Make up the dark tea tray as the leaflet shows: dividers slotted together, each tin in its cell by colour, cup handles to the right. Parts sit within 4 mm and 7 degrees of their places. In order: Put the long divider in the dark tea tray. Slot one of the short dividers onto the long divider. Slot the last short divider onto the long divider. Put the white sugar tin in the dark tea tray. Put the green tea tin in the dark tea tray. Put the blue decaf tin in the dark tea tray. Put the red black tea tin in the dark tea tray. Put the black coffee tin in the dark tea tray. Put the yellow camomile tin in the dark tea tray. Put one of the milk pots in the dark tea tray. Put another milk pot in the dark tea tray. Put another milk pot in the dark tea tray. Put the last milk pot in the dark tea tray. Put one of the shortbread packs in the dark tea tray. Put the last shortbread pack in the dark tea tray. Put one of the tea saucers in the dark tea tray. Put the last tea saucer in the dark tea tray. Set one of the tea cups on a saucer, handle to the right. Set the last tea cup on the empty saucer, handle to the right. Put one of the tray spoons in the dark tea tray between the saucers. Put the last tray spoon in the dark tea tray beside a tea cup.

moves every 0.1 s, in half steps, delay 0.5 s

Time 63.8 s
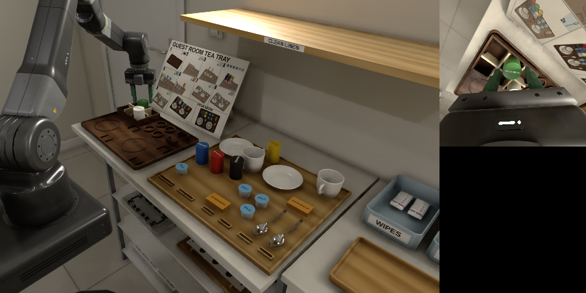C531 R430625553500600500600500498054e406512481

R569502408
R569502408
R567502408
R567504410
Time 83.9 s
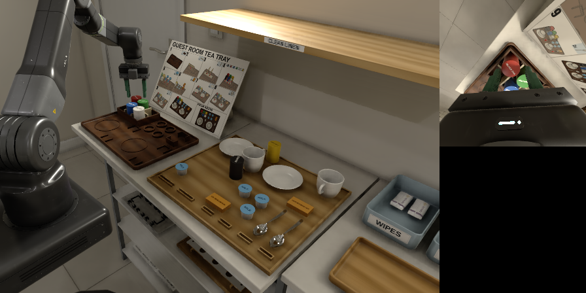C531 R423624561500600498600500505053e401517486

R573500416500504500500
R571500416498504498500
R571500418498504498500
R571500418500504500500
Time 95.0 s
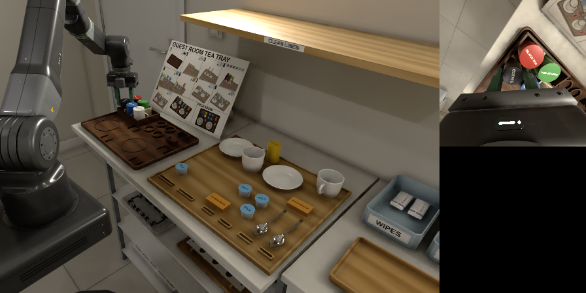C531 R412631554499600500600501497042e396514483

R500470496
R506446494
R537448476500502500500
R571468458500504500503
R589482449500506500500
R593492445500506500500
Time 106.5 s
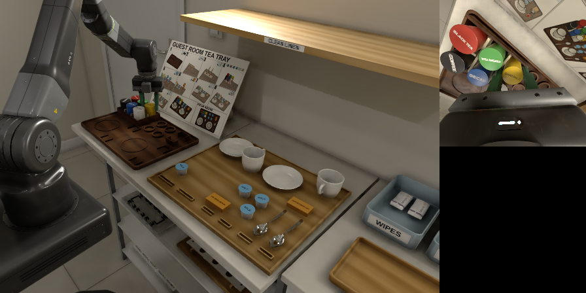C531 R438631544499600500600501498041e411512480

hold
hold
R500472498
R503448490
R516448459
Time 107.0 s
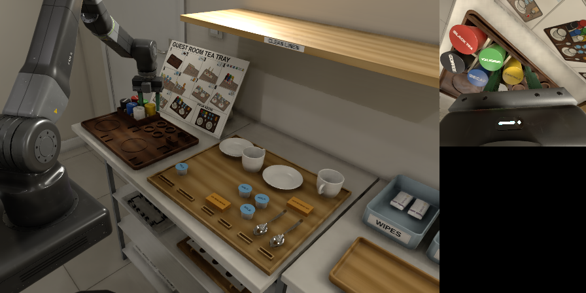C531 R438631544499600500600501498051e411512480

R532468426
R542484406
R544498400
R544506400
R544510400
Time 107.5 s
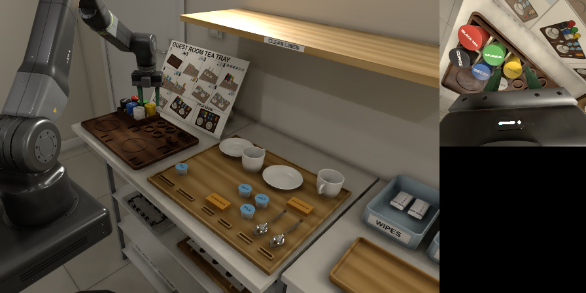C531 R438626544499600500600501498051e410509477

R544510400
R542510400
R542512400
R544512400
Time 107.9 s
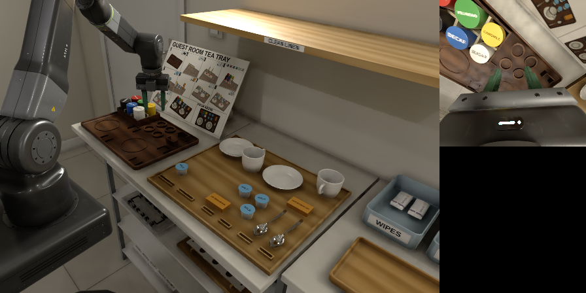C531 R447622523499600500600501498051e414500466

R544512400
R542512400
R542512400
R542512402
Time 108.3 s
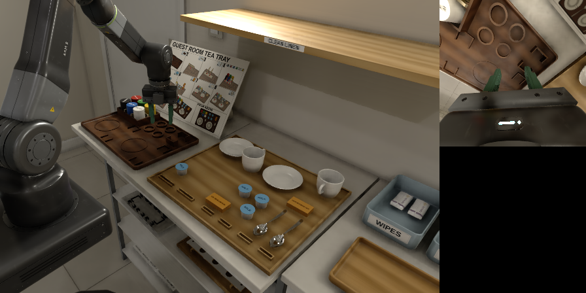C531 R456624504499600500600501498051e419495456

R542512402
R540512406498502498500
R533514424
R523514447
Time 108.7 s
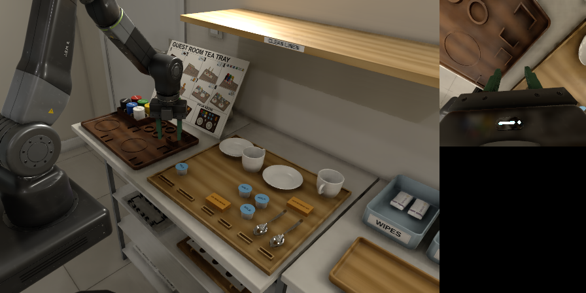C531 R467628480499600500600501498051e425493448

R512508473
hold
hold
hold
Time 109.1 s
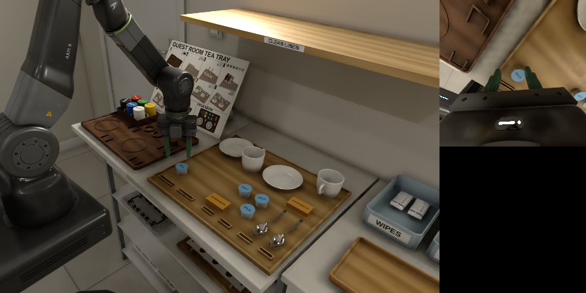C531 R476631460499600500600501497051e433492441

hold
hold
R498500500
hold
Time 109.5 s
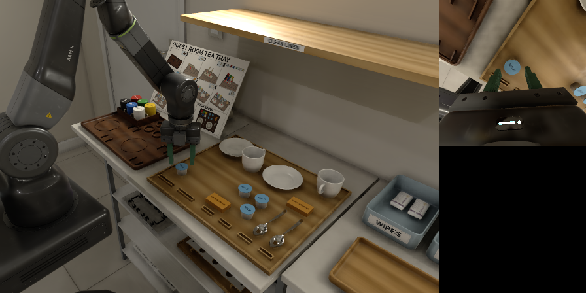C531 R478632454500600500600500497051e436493439

R498500500
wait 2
R498512500502500500500
R498526502
R498530502
R498526500500498498500
R498514498
R498504498
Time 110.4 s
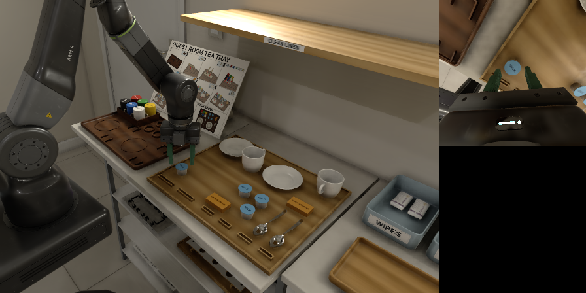C531 R478633455500600500600500497051e436493439

hold
R498500500500500500483
R498498500
hold
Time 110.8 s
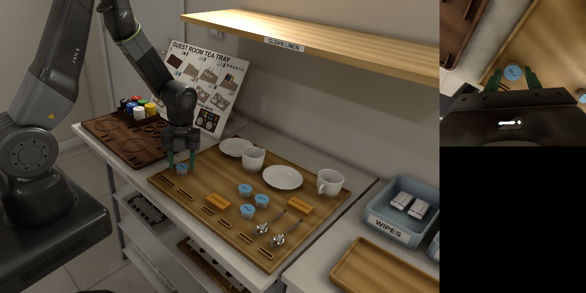C531 R478638455500600500600500498051e440496443

hold
hold
hold
R498500498500500500495
hold
